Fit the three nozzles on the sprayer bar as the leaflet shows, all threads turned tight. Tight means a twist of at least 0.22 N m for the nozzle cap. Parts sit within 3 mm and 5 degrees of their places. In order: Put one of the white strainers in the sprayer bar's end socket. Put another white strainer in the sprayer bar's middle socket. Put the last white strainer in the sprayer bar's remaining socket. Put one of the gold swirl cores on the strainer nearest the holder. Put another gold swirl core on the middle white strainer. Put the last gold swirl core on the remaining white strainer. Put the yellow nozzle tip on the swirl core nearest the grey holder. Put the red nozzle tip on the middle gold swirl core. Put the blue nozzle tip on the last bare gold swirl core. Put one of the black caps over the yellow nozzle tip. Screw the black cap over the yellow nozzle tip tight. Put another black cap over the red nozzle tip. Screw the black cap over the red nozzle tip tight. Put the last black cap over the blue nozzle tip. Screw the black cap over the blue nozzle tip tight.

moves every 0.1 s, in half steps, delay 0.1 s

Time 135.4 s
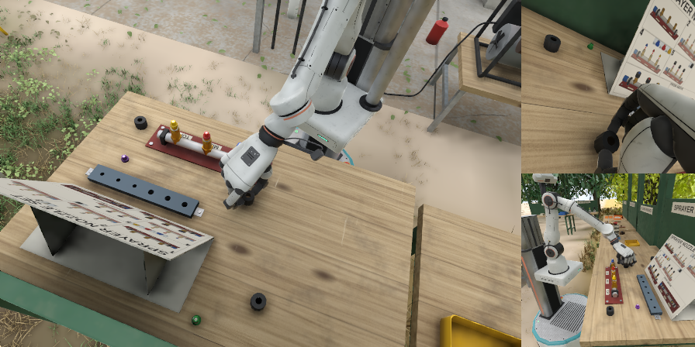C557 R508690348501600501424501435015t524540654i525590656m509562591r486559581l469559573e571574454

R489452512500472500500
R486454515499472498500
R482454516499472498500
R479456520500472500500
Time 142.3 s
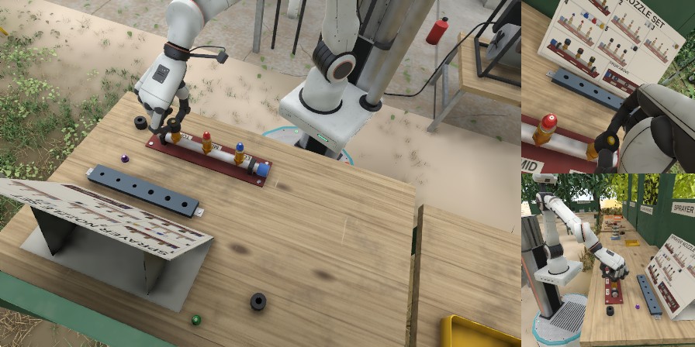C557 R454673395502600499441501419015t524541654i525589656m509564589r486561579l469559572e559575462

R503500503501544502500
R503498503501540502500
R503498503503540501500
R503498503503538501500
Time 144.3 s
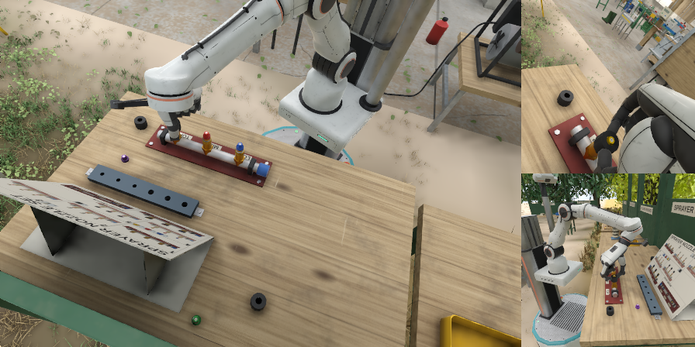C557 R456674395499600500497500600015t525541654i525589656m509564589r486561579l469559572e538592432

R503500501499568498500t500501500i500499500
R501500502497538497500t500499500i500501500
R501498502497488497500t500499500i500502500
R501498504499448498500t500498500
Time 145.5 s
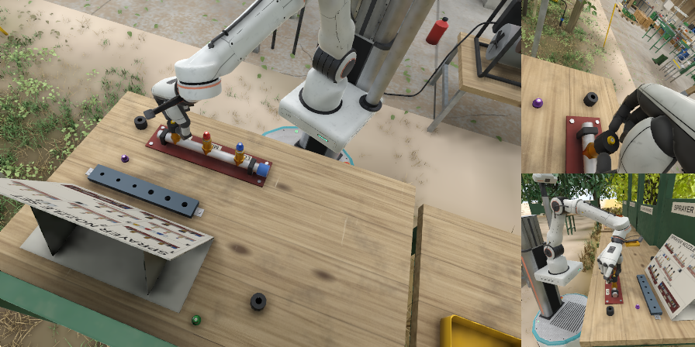C557 R455674395501600501434500575023t524535655i524597656m509562603r486558588l470555580e552581444

R500496500496406501500r500500503l500500502
R500496500497414503500m500500501r500500503l500501502
R500496500497426503500
R500496500496436501500r500499502
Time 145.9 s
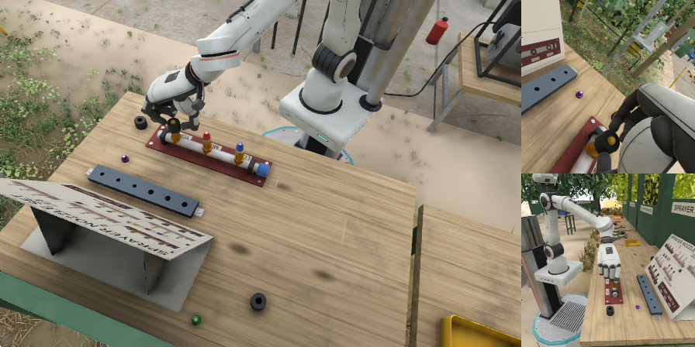C557 R455674395502600501403502523023t524535655i524597656m509562605r486558592l470554583e563575457

R499496503496444501500
R499496503497450503500
R498496501497454503500
R498496501498458501500
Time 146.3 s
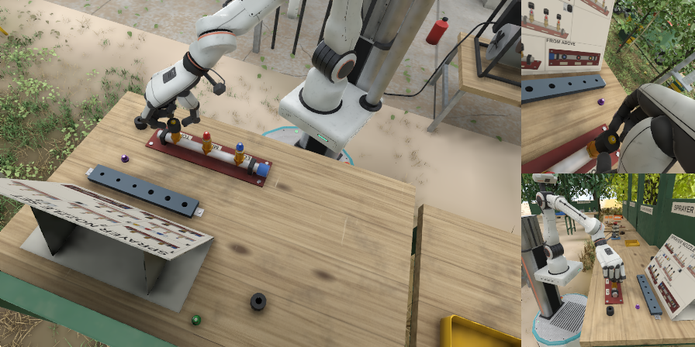C557 R455674395502600501404502473023t524535655i524597656m509562605r486557594l470555584e567574462

R498496501498460501500
R498496501498462501500
R499498503498462501500
R498498501497458499500
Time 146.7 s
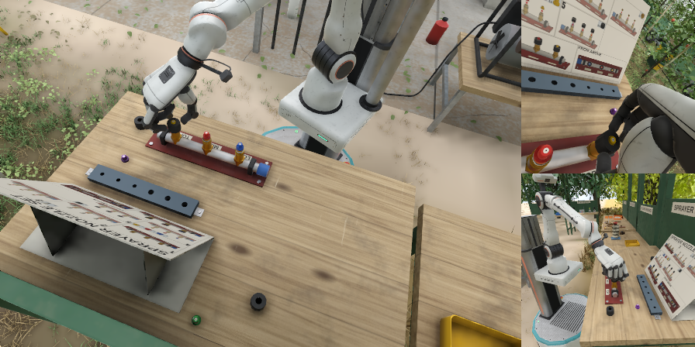C557 R455674395501600501417502444023t524535655i524597656m509562605r486557594l470555584e565574463

R498496501497456499500
R498496501498452501500
R497496499496448501500
R497498499497442499500
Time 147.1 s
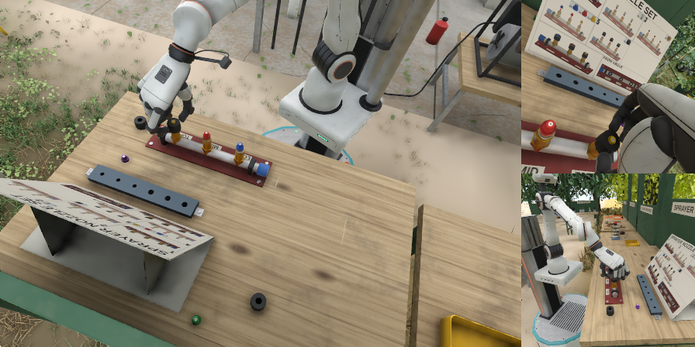C557 R454673395501600501440502420023t524535655i524597656m509562605r486557594l470555584e560575462

R500498500497434499500
R500498500497424499500
R499498498497414499500
R499500498499412498500t500504500i500497500
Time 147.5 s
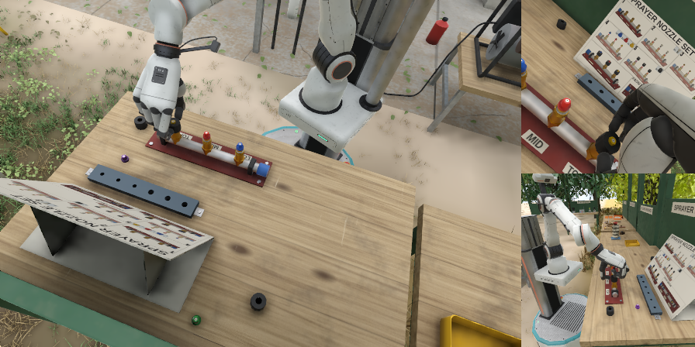C557 R455673394500600500485500401023t524535655i524597656m509562605r486557594l470555584e548579460

R500500500499420498500t500505500i500495500
R500498500499434498500i501495500
R500498500501464497500t500498500i501495500
R500500500501490497500i501495500
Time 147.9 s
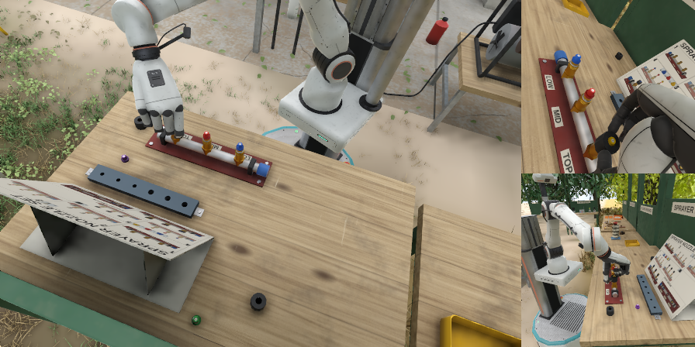C557 R455673394500600499538500408018t524539655i524594657m509562605r486557594l470555584e532587455

Rt500499499i500499499
Rt500506498i500495497m500500498r500501498l500501498
Rt501512496i502490495m500499495r500500496l501501496
Rt501514496i502487495r500500496
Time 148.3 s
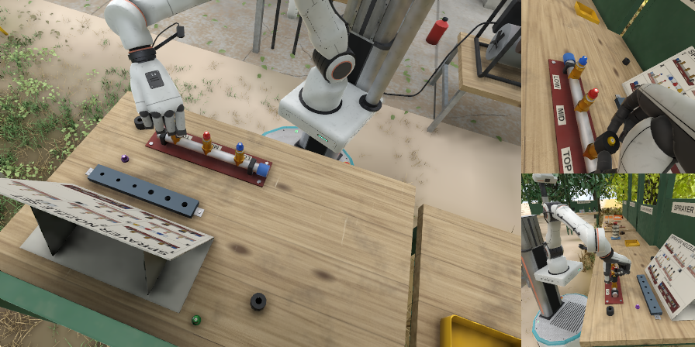C557 R454673394501600500547500412018t524537654i525591656m509562605r486557594l470555584e530589454

R501496502500516500500t501512496i502488495m500500495r500500496l501501496
R501496502500542500500t501513496i502486495m500500495r500500496l501501497
R501496502500568500500m500500496r500500496l501501497
R499496504498586501500m500500496r500501496l500501497
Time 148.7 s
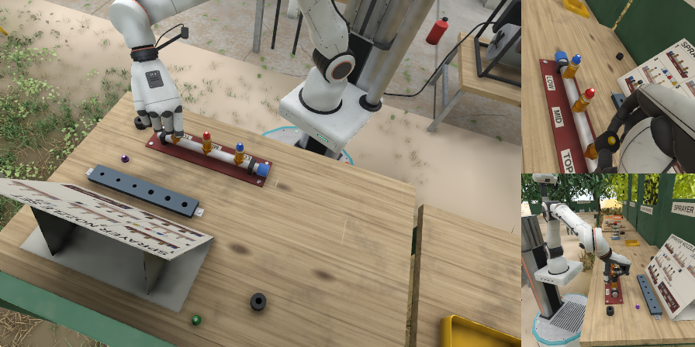C557 R454674394502600500534500406014t524541654i525590656m509561598r486557588l470557579e534586455

R499496504499588503500m500500496r500501496l500501497
R501496504501580504500m500500496r500501496l500501497
R501496504501576504500m500501496r499501496l500501497
R501496504499566504500
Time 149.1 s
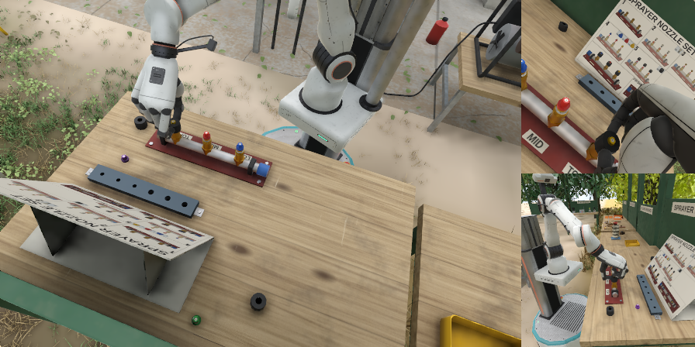C557 R454674394503600500472501404014t524541655i525589656m509561593r486558583l470558575e550578460

R501498504501556504500m500502498r499502498l500501499
R501498504501550502500
R501498504501546502500
R501498504503542501500
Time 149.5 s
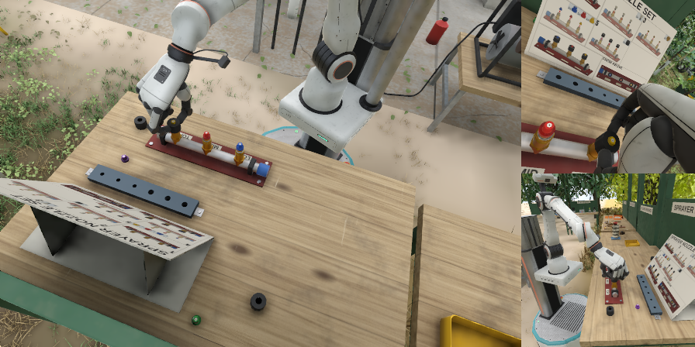C557 R454674394502600499433501426015t524541655i525589656m509563589r486560580l469560572e561575462

R501496504503540501500
R501498504501540502500
R503498503501538502500
R503496503502540499500
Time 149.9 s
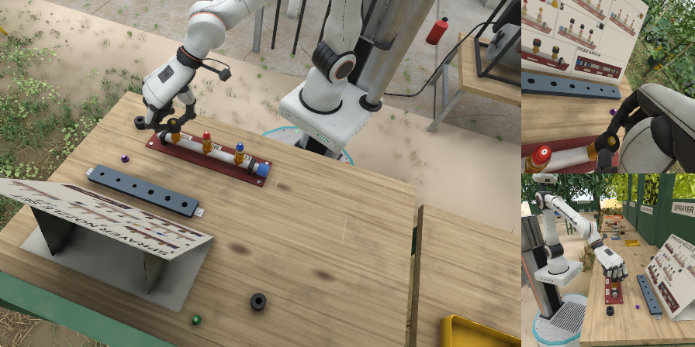C557 R454674395501600499413501450015t525541655i525589656m509564589r486560580l469560572e566574463

R503498503502542499500
R503498503502544499500
R503498503500550500500
R503498503500560500500
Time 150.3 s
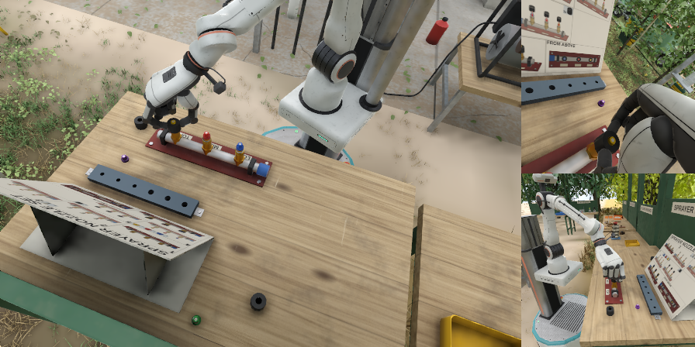C557 R454674395501600500402501480015t525541655i525590657m509564589r486560580l469560572e567574462

R503498503502568499500
R503498503502578499500
R503498503502588499500
R503498503501590497500
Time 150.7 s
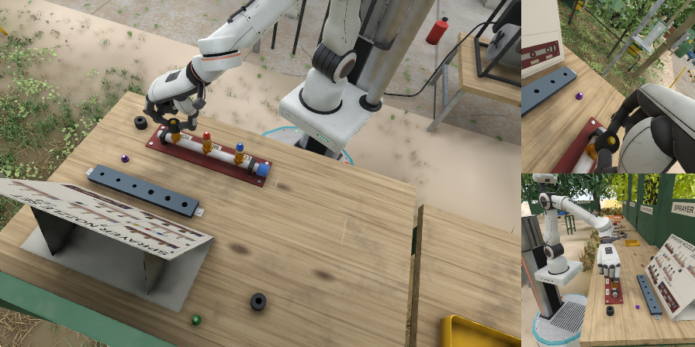C557 R455674395500600499405501531015t525541655i525589657m509564589r486560580l469560572e562575455

R505498503501592497500
R504498501501594497500
R504498501501596497500
R504498501501594497500
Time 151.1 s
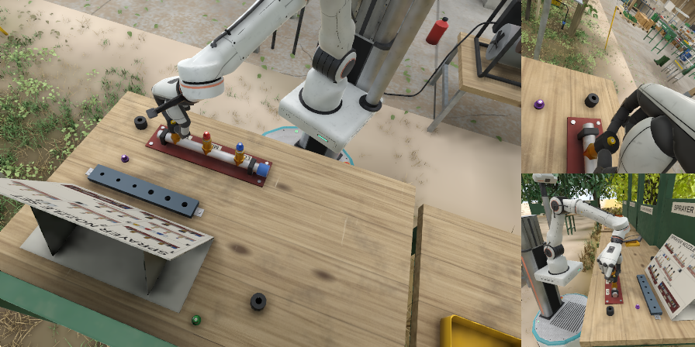C557 R455674395499600500448500585015t525540655i525589657m509564589r486560580l469560572e549583441

R503498501499590496500
R503498501499588496500
R503498501499580496500t500508497i501492496
R502498499499568498500t500501500i500499500
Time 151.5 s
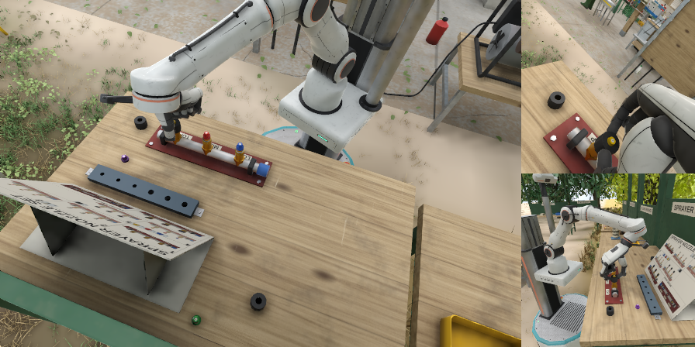C557 R455674395499600500506500600015t524540655i525589657m509564589r486560580l469560572e533596430

R502498499499538498500t500499500i500501500
R503498501497490499500t501499500i500501500
R503498503499450498500t501498499i500501499
R503498503500426500500t500497500i500502500
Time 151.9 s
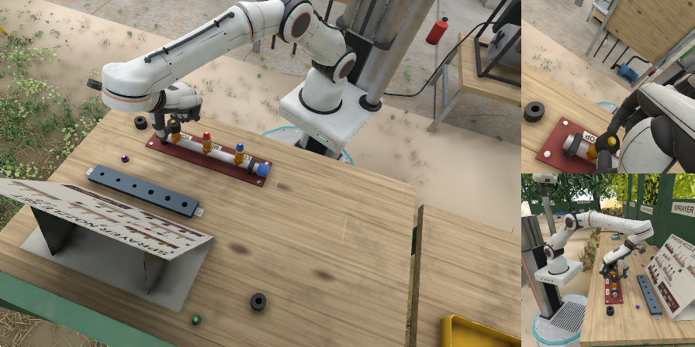C557 R455674394500600501543499590017t524539655i524591657m509564589r486560580l469560572e527602428

R503498503500414500500t499494501i499508499m500499505r500498503l500499502
R501496504498410501500t499496500m500499508r500498509l501497507
R501498502498404501500t499500499i499504499m500500508l500498504
R501498502498404501500t500503499m500500509r500499504l501498506
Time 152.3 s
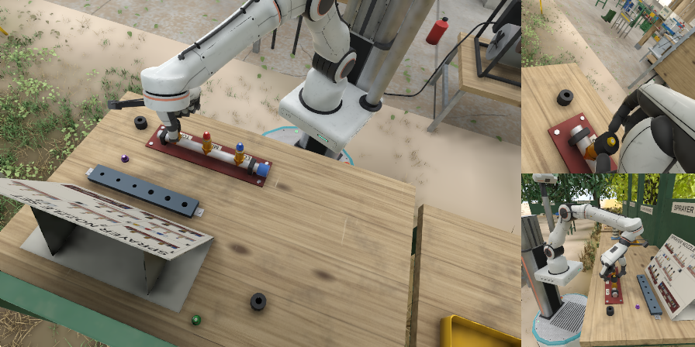C557 R455674395501600500480500598026t524533655i524598656m509563594r486558584l469558576e540590434

R503498501499404503500i500499500m500499507r500500503l501499506
R503498501499404503500t500501500m500499505r500500503l501499505
R503498501499404503500m500500503r500500503
R501498502499406503500r500500503l500500501
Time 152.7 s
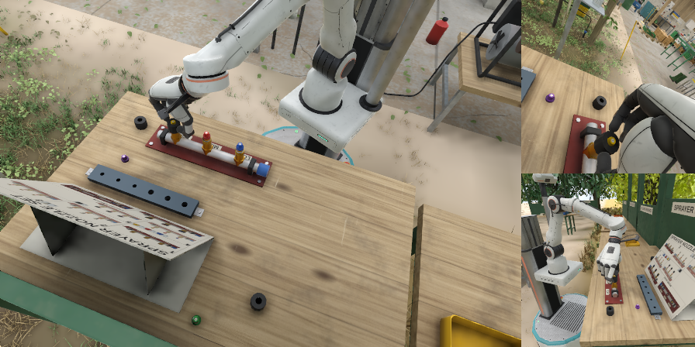C557 R455674395502600501421501561023t524536654i524598656m509562604r486557590l470556583e555579448

R501498502496418501500
R503498501496428501500
R501496502496436501500r500500501
R501496502496444501500
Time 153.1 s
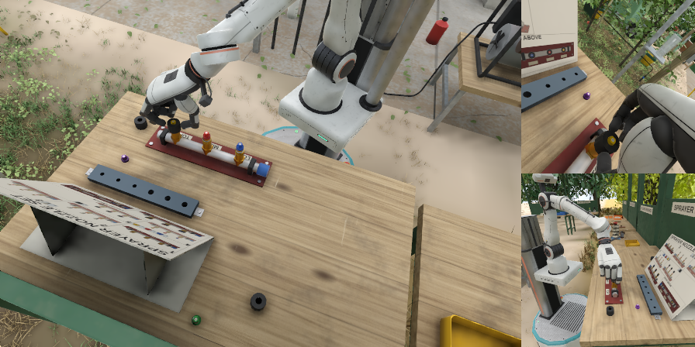C557 R454674395502600501400502502023t524536654i524598656m509562605r486557593l469556584e565574459

R501498502496450501500
R500498500496454501500
R500498500498458501500
R501498502498460501500
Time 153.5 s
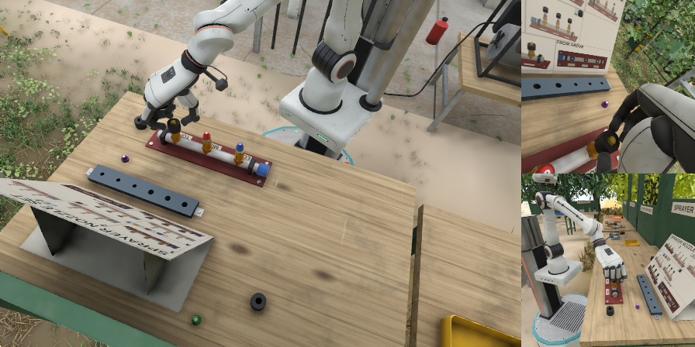C557 R454674395502600501407502464023t524536654i524598656m509562605r486557594l469556584e566574462

R501498502496462501500
R498498501496460501500
R498498501498458501500
R500500500498456501500
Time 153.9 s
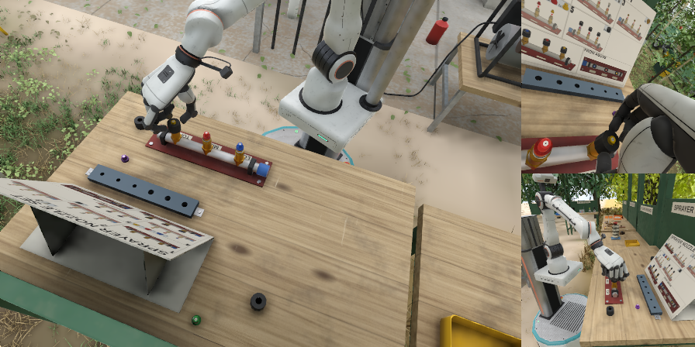C557 R454674395501600500422501438023t524536654i524598656m509562605r486557594l469556584e564574463

R502500499497452499500
R500498500497448499500
R498498501497442499500
R500500500499434498500
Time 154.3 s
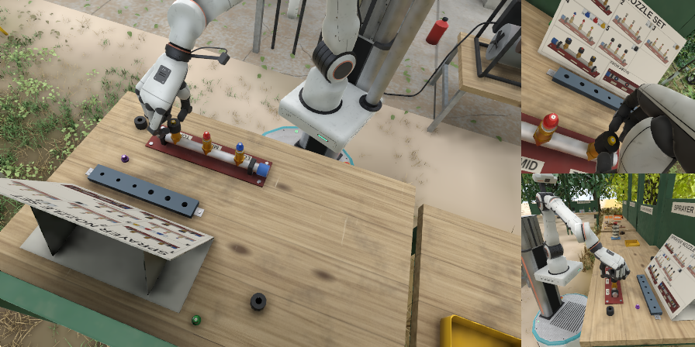C557 R454674395501600500445501417023t524536654i524598656m509562605r486557594l469556584e558575462

R502500499499424498500
R502500499499416498500
R500500500499412498500t500504500i500497500
R502500499499420496500t500505500i500495500
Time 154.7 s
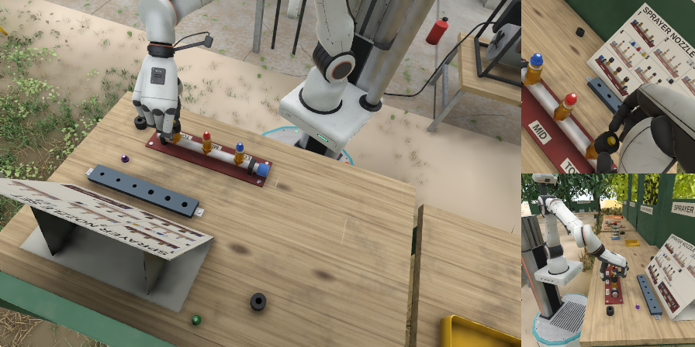C557 R454673394500600500503500400023t524536654i524598656m509562605r486557594l469556584e543581458

R502500499499438496500
R502500499501468497500t500499500i501495500
R502500499501490497500t500497500i501495500
Rt500499500i500499500
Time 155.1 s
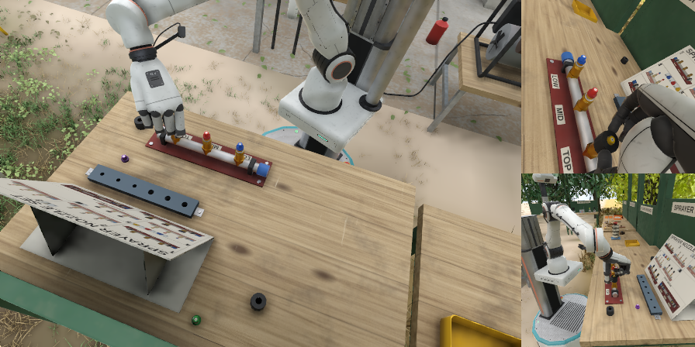C557 R454673394500600500546500411017t524539655i524593656m509562605r486557594l469556584e531588454

Rt500506498i500495497m500500497r500500497l501500498
R501500502500508500500t501510497i501492496m500499495r500500496l501501496
R501500504500532500500t500506498i501494498r500500496
R501498504500560500500t501507498i501493498m500500495r500500496l501501496
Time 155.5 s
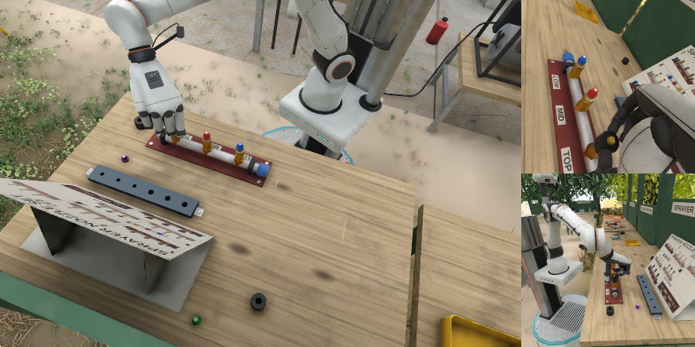C557 R454674394501600500545499411015t524540654i525591655m509562602r486557591l470556582e530589454

R501498504500580500500t501508498i501492498m500500495r500500496l501501497
R501498504499590503500t502510497i502490496m500500496r500501496l500501497
R501498504499588503500t502511497i502489496m500500496r500501496l500501497
R503498503499576503500t501513496i502488495m500500496r500501496l500501497
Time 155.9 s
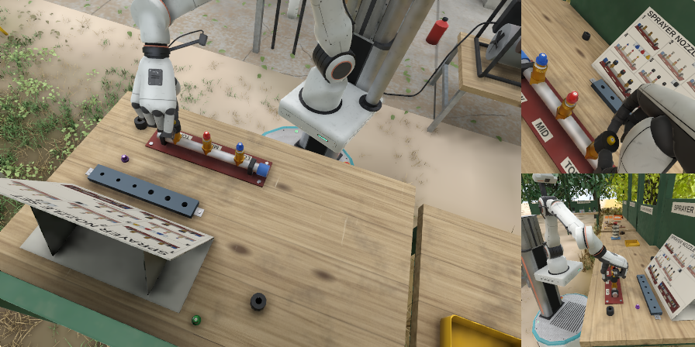C557 R454674394503600500492500400014t524540654i525590656m509561596r486557586l470558577e545580459

R503498503499568504500i502487495m500500496r500501496l500501497
R503498503501558504500t501514495i502486495m500501496r500501497l500501497
R503500503501554504500t502514495r499502497
R503500503501548502500
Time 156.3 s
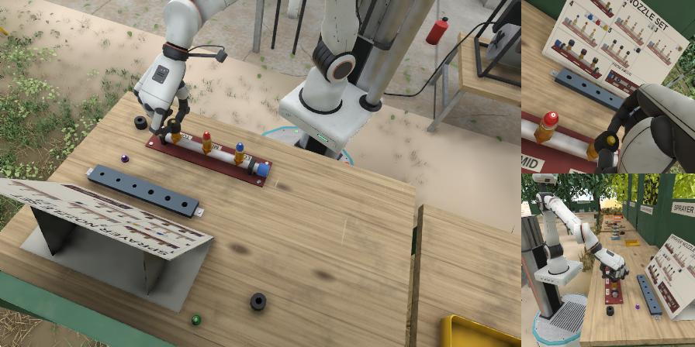C557 R454674395503600499448501415014t524541654i525590656m509562592r486558582l469559574e558575462

R503500503501544502500m500502499r499502499
R503500503503542501500
R503500503503540501500
R503500501501538502500
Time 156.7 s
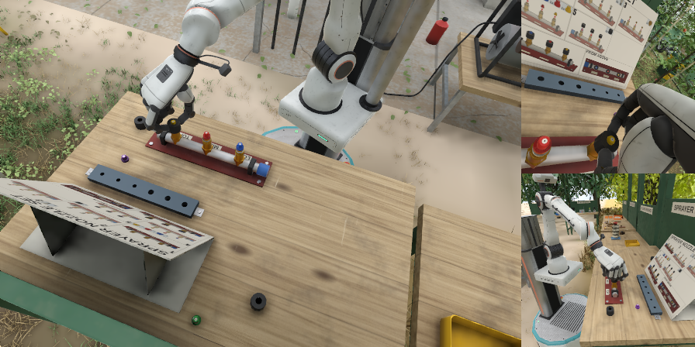C557 R454674395502600499419501441015t525541654i525590656m509564589r485561580l469560572e564574463

R503500501501538502500
R503500501503540501500
R503500501502544499500
R503500501502548499500
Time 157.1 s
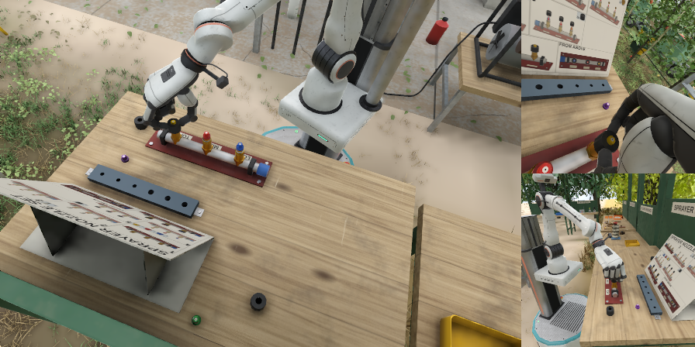C557 R454674395501600499405501468015t525541654i525590656m509564589r485561580l469560572e567574462

R504500501502554499500
R503500501503562501500
R503500501503572501500
R503500501504582499500
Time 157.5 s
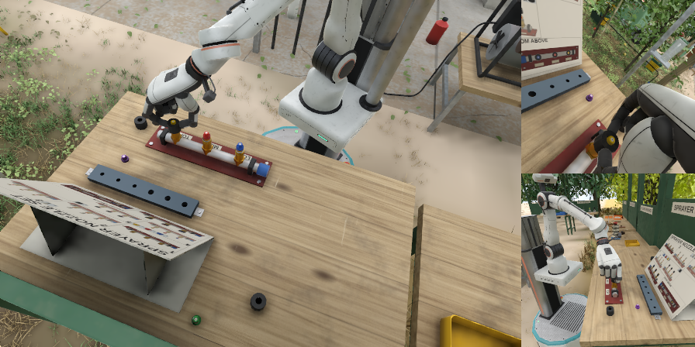C557 R454674395501600499400501509015t525541654i525590656m509564589r485561580l469560572e565574459

R503500501503590497500
R503500501502594499500
R503500501502594499500
R503500501501596497500
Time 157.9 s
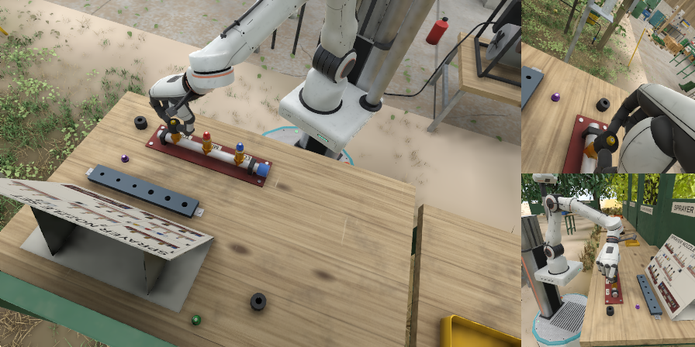C557 R455674395500600499427501568015t525540655i525589656m509564589r485561580l469560572e555579447

R503500501501594496500
R502500499501594496500
R502500499501592497500
R502500499501586497500t501512496i502490496
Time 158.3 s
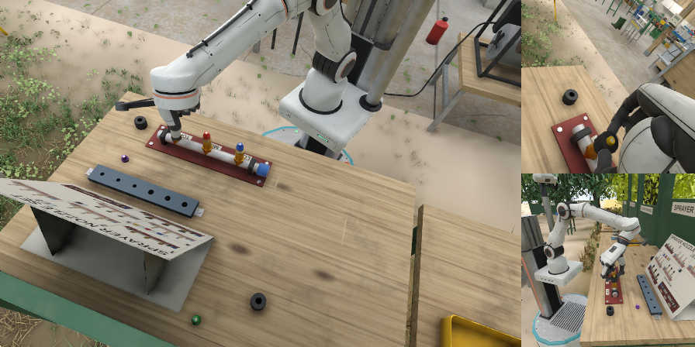C557 R456674395499600500489500599015t525540655i525589656m509564589r485561580l469560572e539591433

R500500500499576496500t501505498i501496498
R501502502499560496500t500499500i500500499
R501502502499514498500t500499500i500501500
R501500504499468498500t500499500i499502500
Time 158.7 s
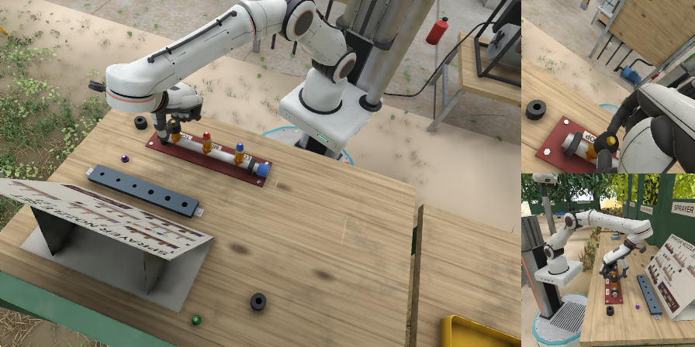C557 R456674394500600501543499590017t524539655i525590656m509564589r485561580l469560572e527603428

R503498503497436499500t500498500
R501498504497420499500t499495500i499505500m500499502r500499501l500499501
R501498504500412500500i499505500m500499507r500499502l501497504
R501496502501408502500m500497511r500497509l502496505
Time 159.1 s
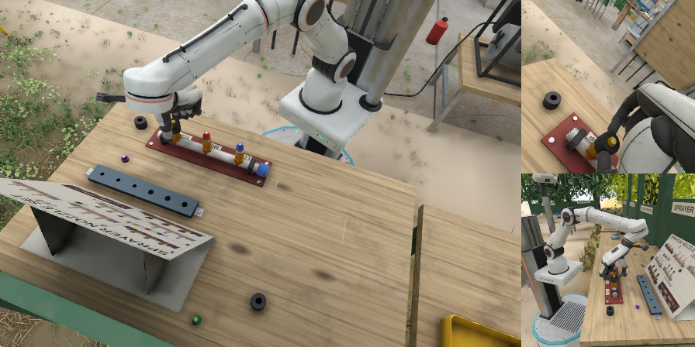C557 R456675395501600500505500600022t524536655i524593657m509564590r485560580l469559573e535595431

R503496501499404503500t500501500i500502500m500498511r500500507l501498507
R501496502498406501500t500502500m500499508r500499504
R501496502498404501500r500500503l500500503
R501496502499408503500m500501502r500500503l501500502
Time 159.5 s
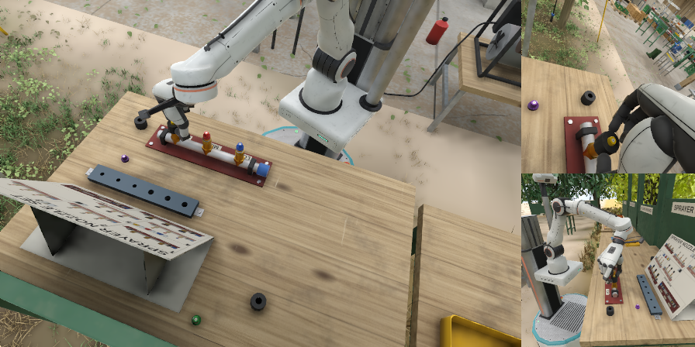C557 R455675396502600501439501579024t524534655i524597657m509561603r486559588l469556580e550582442

R501496502497406503500r500500503l501500502
R501496502497412503500m500500501r500500503l501500503
R501496502496424501500
R501498502498430501500r500499502
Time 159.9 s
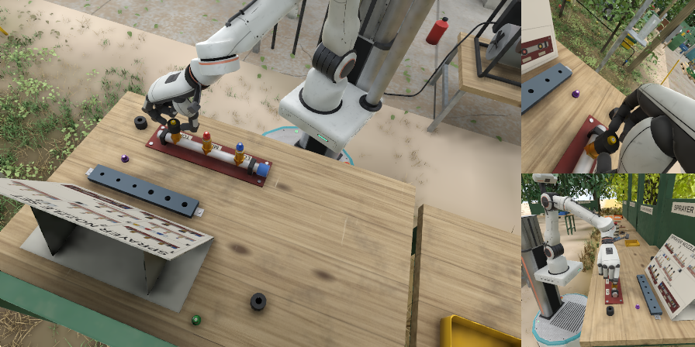C557 R455675395502600501403501523023t524535655i524598657m509562605r486558592l470556583e562575456

R499496503499440503500
R499496503497448503500
R499496503496454501500
R499498503498458501500
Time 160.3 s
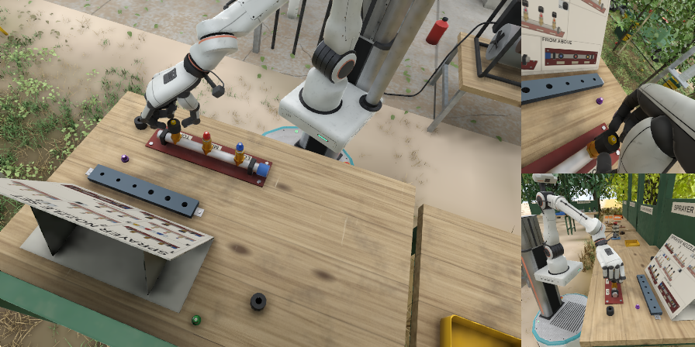C557 R455674395501600501403502476023t524535655i524598657m509562605r486557594l470556585e566574461

R498498501498458501500
R498498501497460499500
R499498503497462499500
R501498502498460501500
